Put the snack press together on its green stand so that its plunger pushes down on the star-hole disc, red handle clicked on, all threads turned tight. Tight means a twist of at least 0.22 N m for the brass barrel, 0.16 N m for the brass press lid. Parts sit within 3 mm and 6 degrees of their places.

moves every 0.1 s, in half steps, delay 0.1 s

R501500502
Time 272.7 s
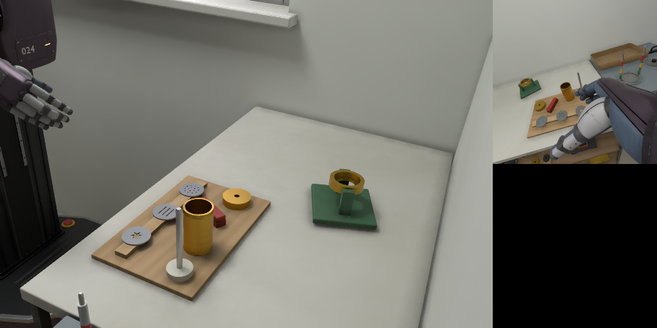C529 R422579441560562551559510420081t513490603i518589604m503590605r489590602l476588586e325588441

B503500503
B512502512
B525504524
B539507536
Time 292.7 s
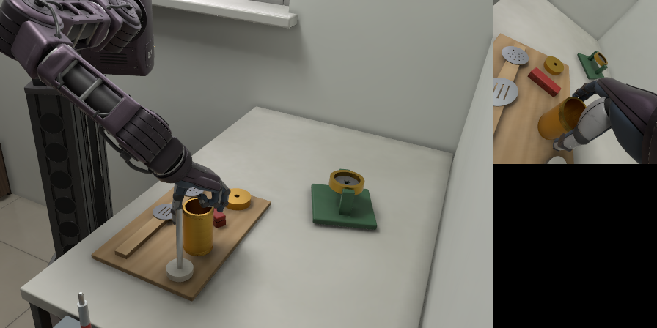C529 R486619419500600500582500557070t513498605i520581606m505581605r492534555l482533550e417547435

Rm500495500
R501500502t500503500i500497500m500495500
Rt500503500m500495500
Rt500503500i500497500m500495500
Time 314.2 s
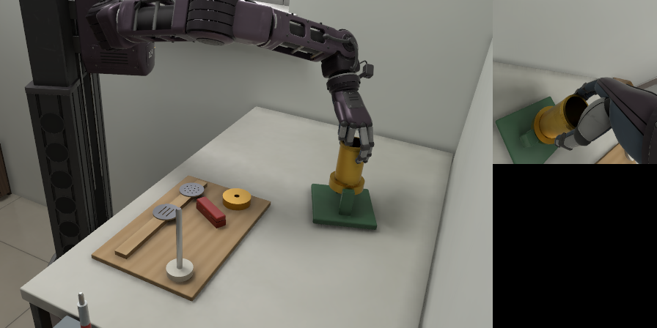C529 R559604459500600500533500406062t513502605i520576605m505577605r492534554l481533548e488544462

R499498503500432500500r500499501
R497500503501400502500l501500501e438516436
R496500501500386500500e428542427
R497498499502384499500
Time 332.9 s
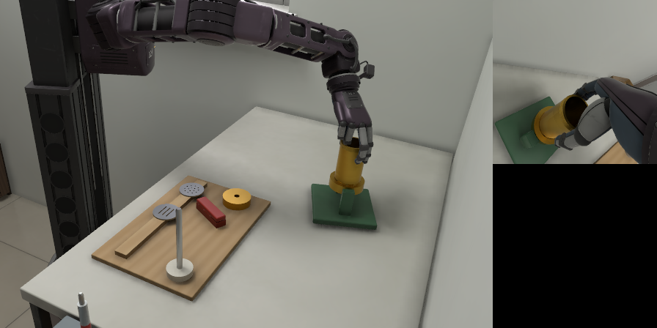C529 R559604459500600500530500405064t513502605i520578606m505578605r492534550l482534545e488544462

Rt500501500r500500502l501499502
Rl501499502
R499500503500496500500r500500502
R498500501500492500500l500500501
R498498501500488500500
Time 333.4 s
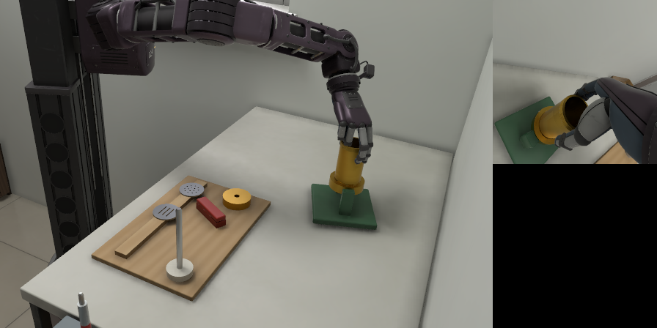C529 R559605459500600500531500405062t512502604i520576606m505577605r492534554l483532549e488544462

R498498501500468500500l500500501e479492480
R499498503500432500500
R497498503500402500500e438516436
R496498501500386500500
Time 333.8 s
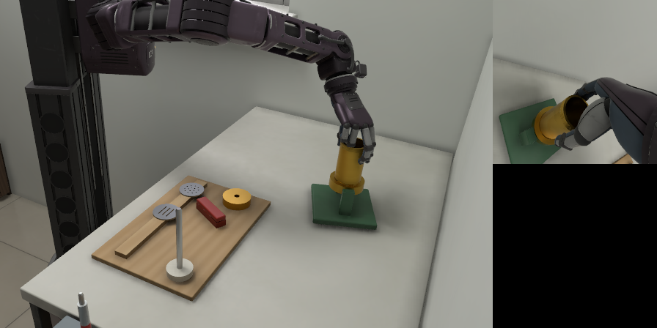C529 R560605459500600500551500414062t512502604i520576606m505577605r492534555l482532550e484544458

R498498501500386500500
R498498501500390500500
R501498502501404497500
R500496500501440497500
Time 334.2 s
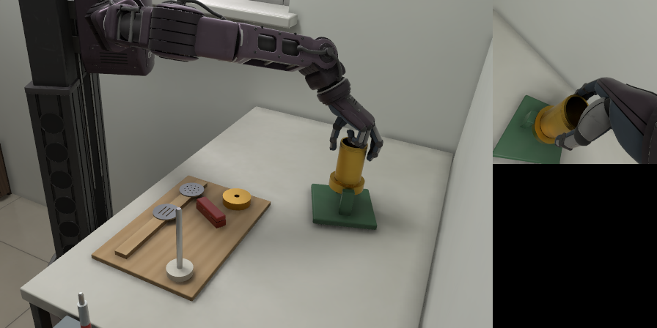C529 R559605459499600500596501472062t512502604i520576606m505577605r492534555l482532550e473549447

R500498500501474497500
R499498503
R499500503500500500500
Rt500501500m500499500
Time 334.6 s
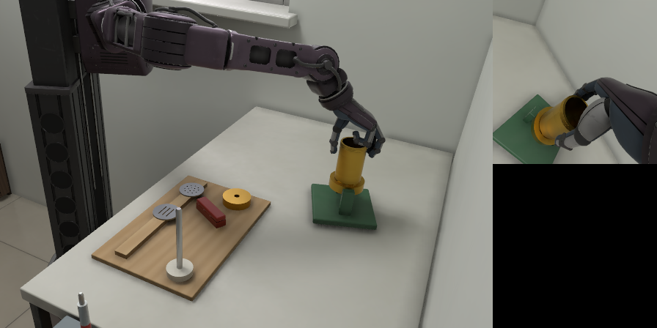C529 R560604459501600500600499500062t512502604i520576606m505577605r492534555l482532550e471551445

Rt500505500i500497500m500495500
R497498503500502500500
R498498505t500505500i500496500m500495500
R500498504500502500500t500504500i500497500m500495500
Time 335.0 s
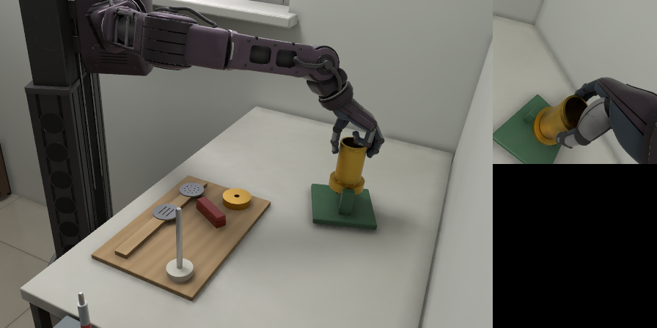C529 R559604459500600500600500498055t513506605i520574606m505573605r492534555l482532550e471551445

R499498503500504500500t500504500i500496500m500495500
Rt500499500i500496500m501500500
R496498501500506500500i500496500
R498500501500508500500t500504500i500499500m500497499
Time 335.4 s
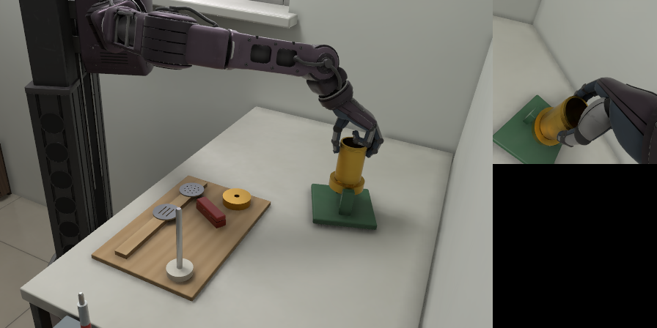C529 R560604459500600500600500496051t512507605i520570606m505571606r492534555l482532550e471551445

R497500503498532501500t501513499i500495500m500492499r500500499l500501499
R497500503499568503500t501521497i499491499m499489498r500500497l500500498
R499498503500576500500t502521497i499490499m500489498l501500498
R501496502499550498500t502521496i499488498m500486497l501500498
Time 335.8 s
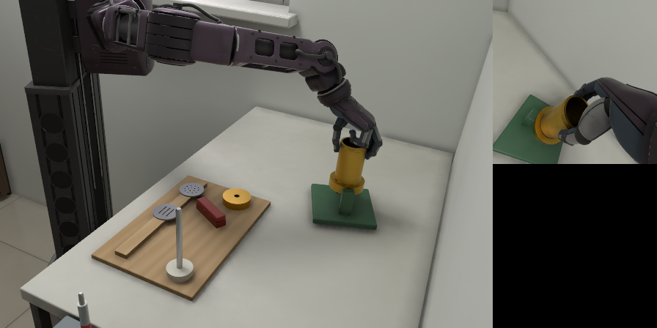C529 R559605459499600500595501468047t512510604i520570606m505570605r492534553l482533548e473550446

R498496501r500500498l501500498
Ri499489499r500500498l500500498
Rt503522496m499488497r500500498l500500498
hold
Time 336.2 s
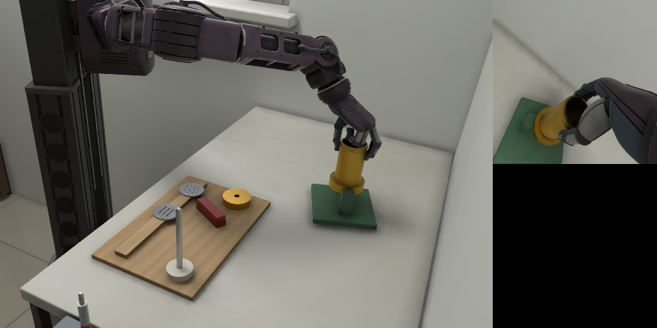C529 R560605459500600500589500455047t512510604i520569605m506569605r492534551l483533546e475549448

Rr500500498l500501498
hold
hold
R497494503r499501498l500501499
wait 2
R497496503500542500500t502520497i499490499m500489498r500501499l500501499
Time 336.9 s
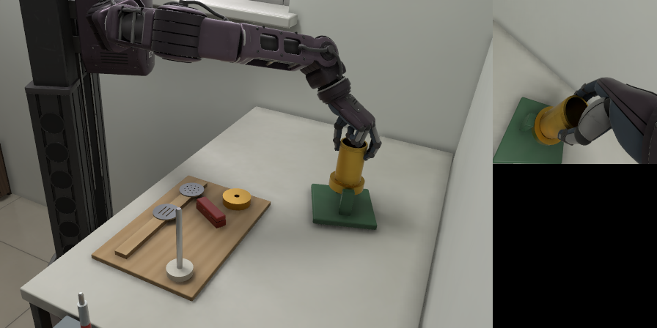C529 R560605459500600500589500455047t512510604i520569605m505569605r492535548l482534543e475549448

R497496503500582500500t502518497
R497496503500608500500t501517498i499491499m500490498e563486555
R497496503499606498500r500501500e566474569
R497496503497572499500t501516498
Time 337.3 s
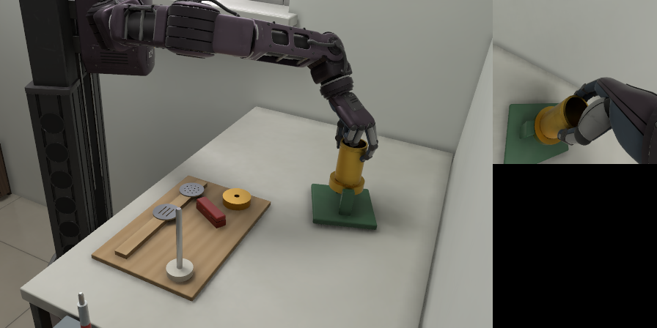C529 R560605459500600501562501422047t513510604i520570605m505569605r492536547l482535542e481547454

hold
hold
hold
R497494503500498500500t500508500i499496500m500495500
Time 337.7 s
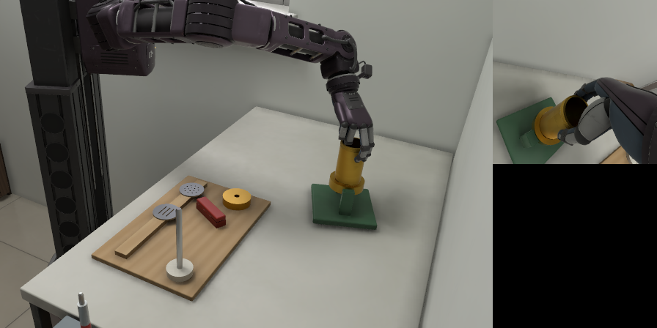C529 R560605459500600500535500406047t513510604i520570605m505569605r492536547l482535542e487545460

R497494503500494500500t499500500i499500500m499500500
R497496503500490500500t500498500i500502500m500502500
R496496501500480500500t500496500i500504500m500504500
R496498501500446500500t500492500i501507500m501507500r500500501l500499501e464498465
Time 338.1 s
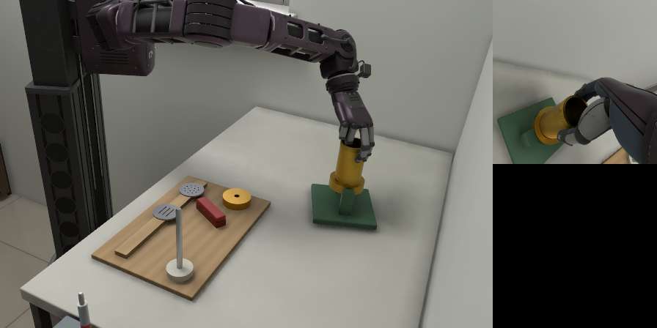C529 R560604459500600500538500408050t513509605i519572605m505571606r492536547l482535542e487545460

R496498501500410500500t500494500r500500503l500498504
R496500501500388500500i500502500m500502500r500499504l500499503e431524435
R496498501500382500500r500498506l501498503
R498500501500388500500l501499504
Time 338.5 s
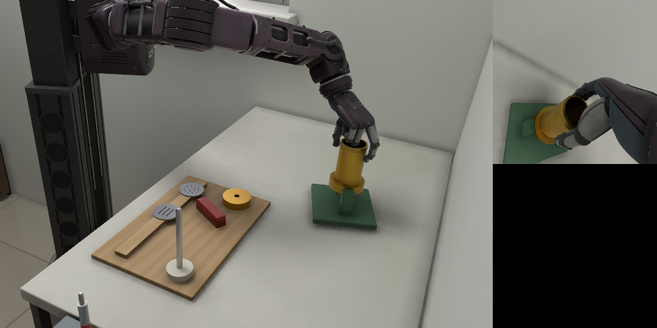C529 R559604459499600500578501438063t513502605i520578605m506577606r492536550l482534545e478546451

R500498500501396497500i500499500r500500502
R500498500501400497500r500500502
R499498498500402500500
R497498499500402500500l500500501
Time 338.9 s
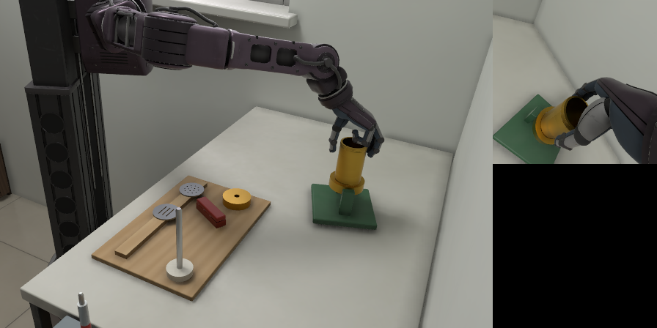C529 R559604459499600500600501505062t513502605i520577605m505577606r492535554l482532549e471552445

R499498503500396500500
R500498504502396499500
R500498506501426497500
hold
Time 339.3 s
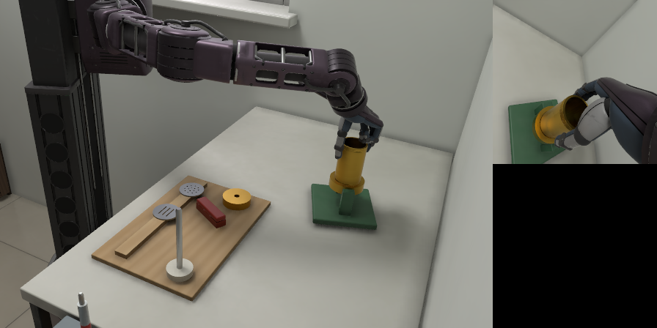C529 R559604458499600500575501566062t513502605i520576605m505577606r492534555l482532550e478558450

hold
R496498500498500501500
hold
hold
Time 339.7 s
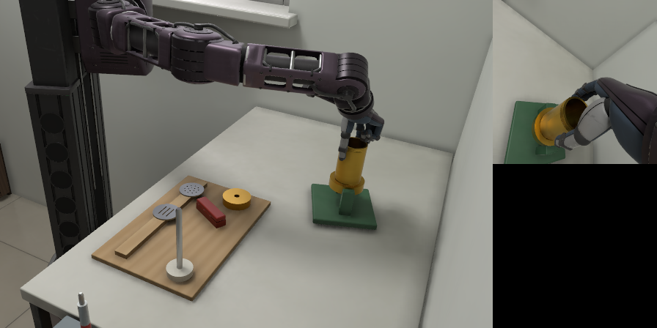C529 R559604459500600500565500576062t513502605i520576605m505577606r492534555l482532550e482559452

hold
hold
Rt500504500i500496500m500495500
R498496501500502500500
Rt500504500i500496500
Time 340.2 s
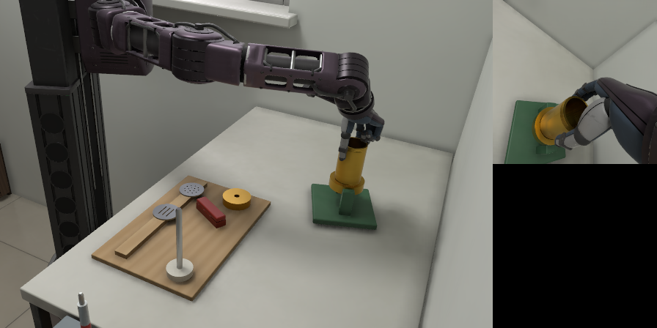C529 R559604459500600500565500576058t513503605i520574605m505574606r492534555l482532550e482559452

R499496503500504500500t500504500i500496500m500495500
R499496503t500504500i500495500m500495500
R499496503499504498500t500504500m500499499
R498498501499506498500t499500500i500501500
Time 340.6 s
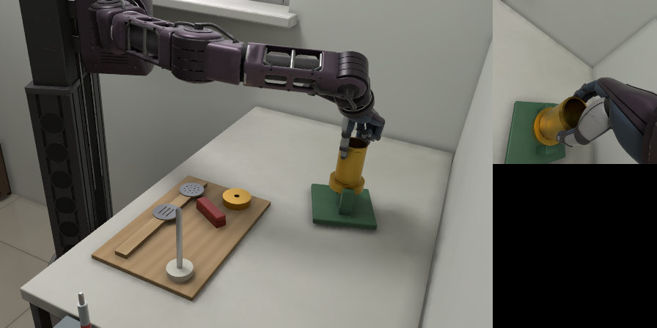C529 R560604459499600500566500575050t513507605i520570605m505570606r492534555l482532550e482559452

R496498501500514500500t500505500i500498500m500496499
R497498499500546500500t501511499i499495499m500493499r500500498l500500498
R496498501498580501500t501515498i499492499m500491498l501500498e444474462
R494498502500600500500m500492499r500500498
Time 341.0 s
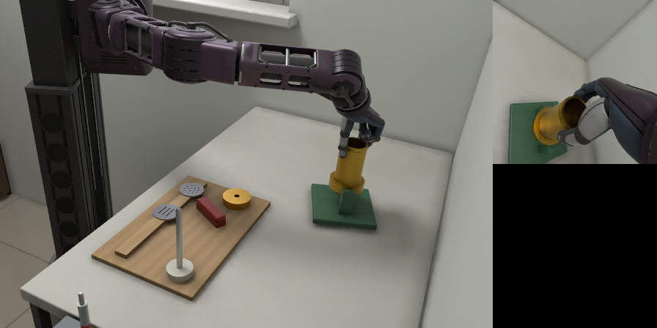C529 R560604458499600499580501560048t513509605i520570605m505569605r492534554l482532549e478558450

R495498504501602497500t500515498i499491499m500490498r500500498l501501498
R497498503501600497500t501514499i499490500r500500498
R497498503499604498500r500500498l500500498
R497498503500606500500r500500498l500500498
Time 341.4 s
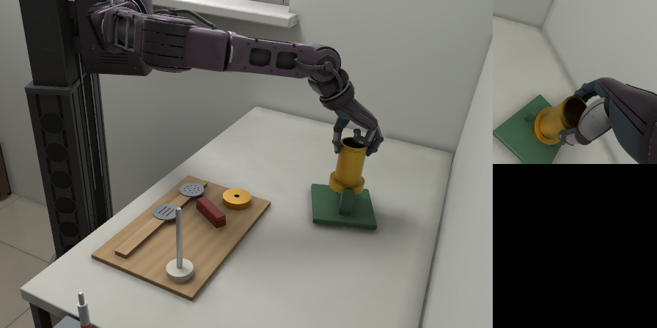C529 R559604459500600500600500497047t511510604i520570605m505570605r492534552l483533547e471552445

R497498503498614501500
R497498503498620501500t503514498i499490499r500500498l500500498
R497498503498626501500e571476564
R497498503498620501500r500500498l500501499e577470579
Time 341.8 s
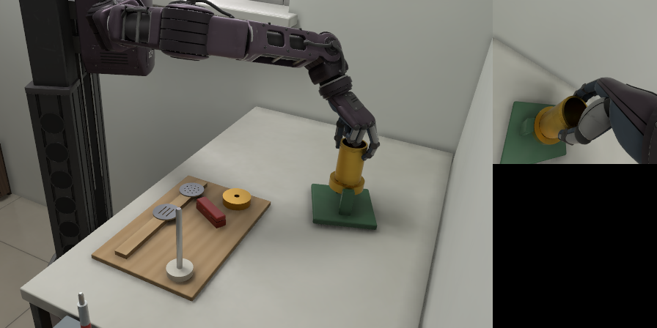C529 R559604459500600501570501429047t512510605i521570606m505570605r492534550l482533545e478548450

R497498503498584501500
Re529486536
R495496504498510501500
Ri499491499r499501499l500501499
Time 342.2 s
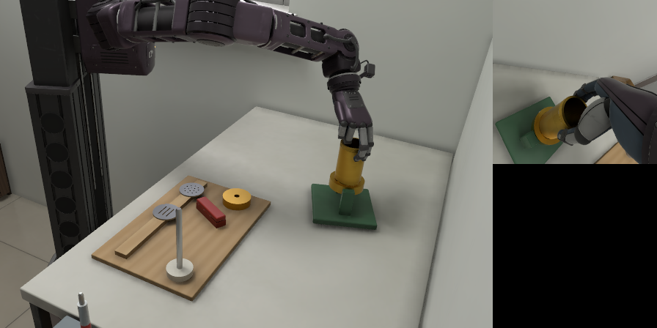C529 R560604459500600501530500405047t513510604i521570605m505569605r492534548l482534544e488544461

hold
Rt500508500i499495500m500495500
R497498503500496500500t500501500i500499500m500499500r501499501l500499501
R497498503500492500500t500498500i500502500m500502500
R497498503500488500500t500496500i500504500m500504500
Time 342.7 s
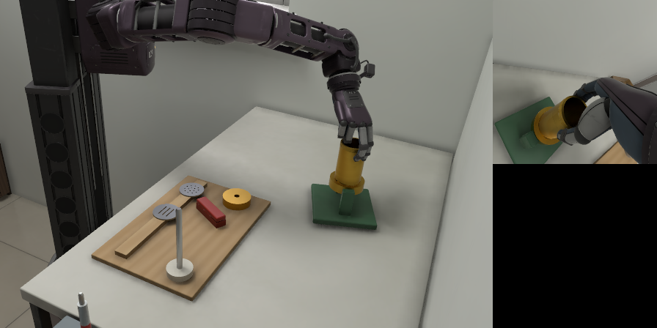C529 R559604459500600500531500405049t513509605i521571606m505570606r491535548l482535543e488544462

R497498503500468500500t500492500i500506500m500506500r500500501l500500501
R498498501500428500500t499494500i499506500m500506500r500499502l500500502
R498498501500394500500i499502500m500503500r499501504
R496498500500380500500r499500504
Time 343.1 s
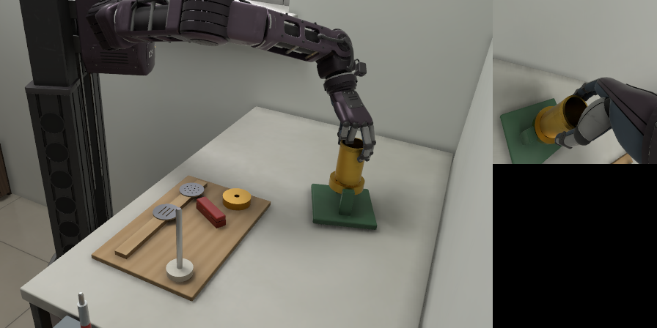C529 R559604459500600500552500415061t513503605i521577606m505576606r492534549l482534545e484544457

R496498501500382500500m500499500r500499503l501498503
R498498501500390500500r500499503
R500498500500396500500r500500502
R500498500500400500500l500500501
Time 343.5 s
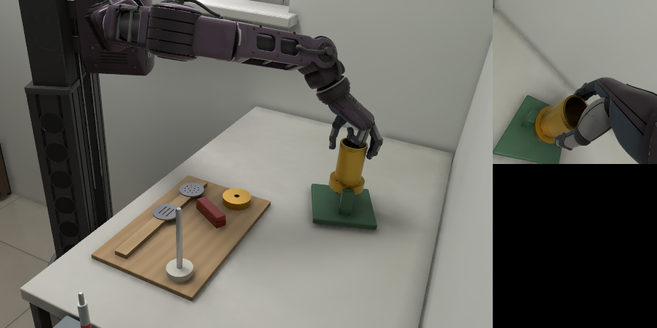C529 R559604459499600500597501475062t512502605i520577606m505577605r492533554l482532548e472549447

R500498500500402500500
R500498500499400498500r500500501l500501501
R500498500500394500500
R501498502502400499500
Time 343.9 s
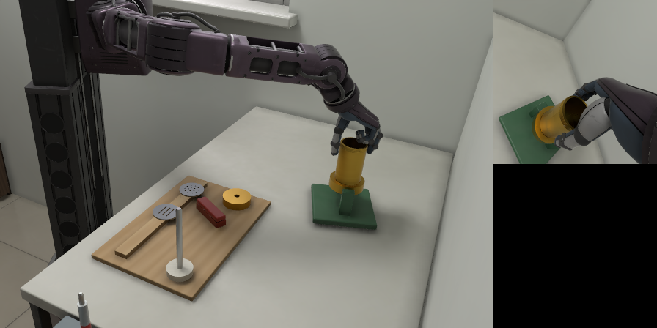C529 R559604458499600499592501540062t512502605i520577606m505576605r492534555l482532549e473554446

R500500506501436497500l500500501
R498500505501474497500
hold
hold
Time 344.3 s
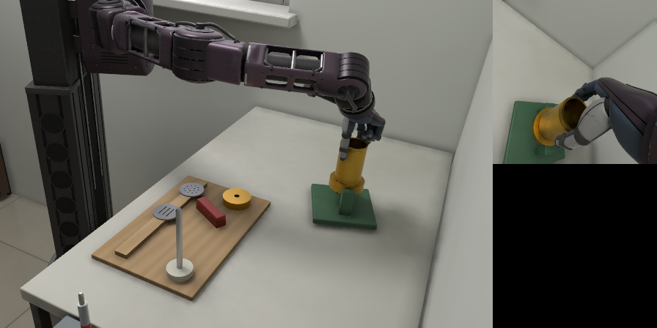C529 R560604459500600500564500576062t512502605i520577606m505576605r492533556l482533550e482559452

hold
R501498502
Rt500504500i500496500m500495500
hold
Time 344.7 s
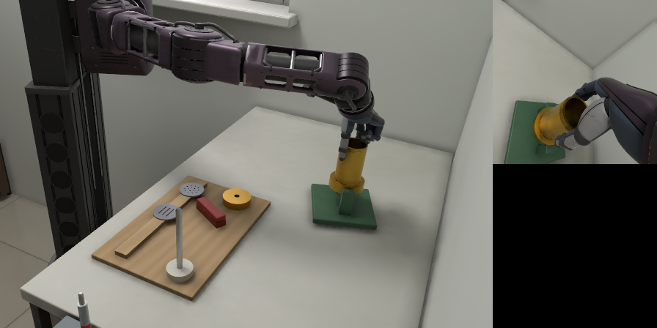C529 R559604458500600500565500576062t512502605i520577606m505576605r492533556l482533550e482559453

R499498503t500504500i500496500m500495500
R499498503500502500500t500504500i500496500m500495500
R499496503500504500500t500504500i500496500m500495500
Rt500504500i500496500m500495500
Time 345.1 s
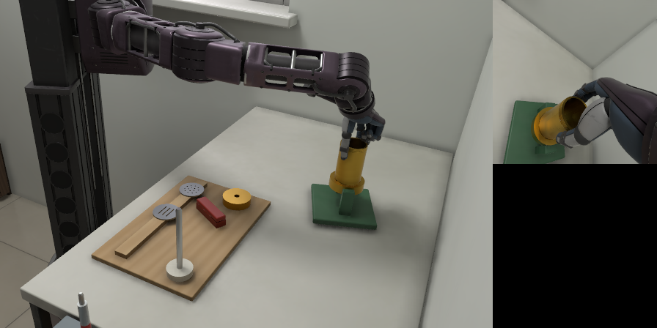C529 R560604459500600500565500576053t513506605i520572606m505571606r492533556l482533550e482559453

R498498501500506500500t500499500i500495500m500500499
R498498501500506500500t500501500i500500499m500499499
R496498501498518501500t500507500i500498500m500496499r500501499l500500499
R497498499498552501500t501514499i499496500m500493499r500500497l501500498
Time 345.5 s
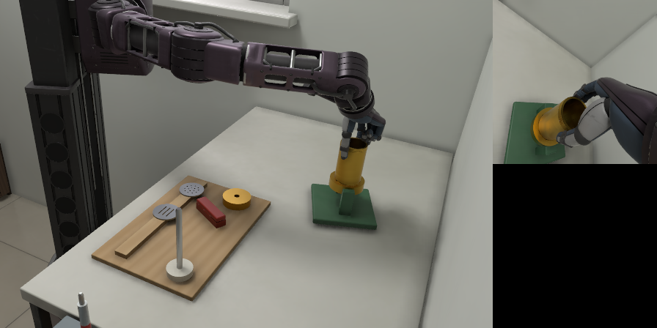C529 R560604459500600500568500574051t512506605i520569605m506570605r492533556l482533550e481558452

R496498500498586501500t501516499i499493500m499491499
R496498501499602498500l501500498e446464468
R497498503501600497500t501514498i499491499m500490498r500500498l501500498
R497498503501600497500r500500498e483472494
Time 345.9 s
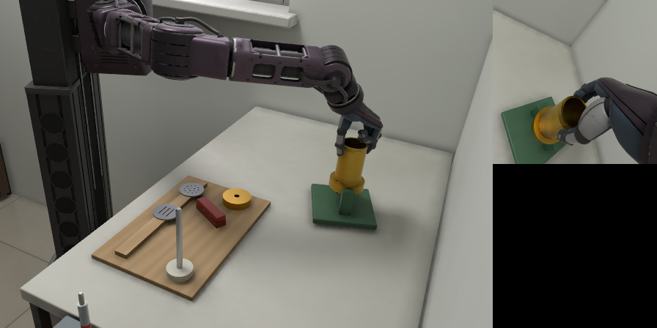C529 R560604458499600499594501535048t513510605i520570606m505570605r492533553l483533548e473555446

R496498501500604500500r500500498l500500498e503494503
R496498501500610500500
R496498501500616500500r500500498l500500498
R497498503499620498500e562484548
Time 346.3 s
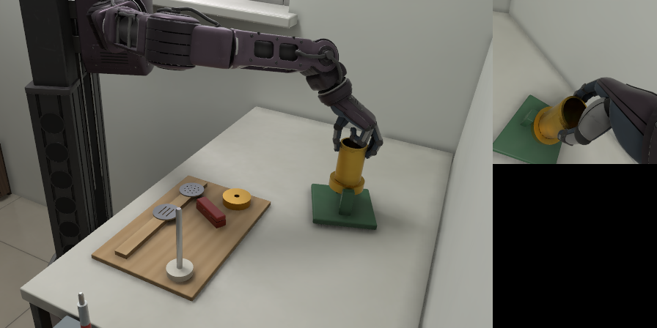C529 R560604458499600500595501467047t512510604i520569605m505569605r492533551l483533546e473551446

R495500504498624501500e575468569
R495498504498614501500r500501498l500501499e576456582
R495496504498576501500
R497496503498534501500
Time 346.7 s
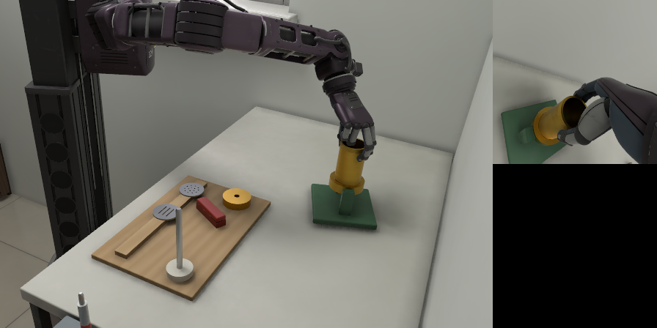C529 R559604458500600501544500410047t513509604i520569605m506569605r492533549l482533544e485546458

hold
hold
Rm500491499
R497498503500496500500t500507500i499496500m500496500
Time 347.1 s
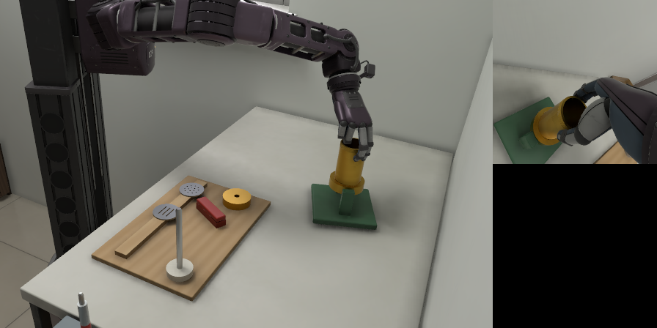C529 R559604458500600500530500405047t513509604i520569605m506569605r492534548l482534544e488544462

R497498503500494500500t500499500i500501500m500501500
R496498501500490500500t500497500i500502500m500502500
R497498503500480500500t500496500i500504500m500504500
R498498501500444500500t499493500i500506500m500506500r500500502l500500501e464496465
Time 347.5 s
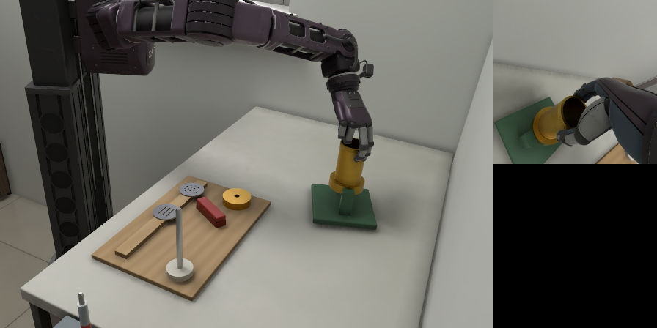C529 R559604458500600500533500406051t513508604i520571605m505571605r492534548l482534544e487544461

R498498501500406500500t499495500l500498502
R498498501500384500500r500500504l500499504e430526431
R498498501500380500500
R500498500500386500500
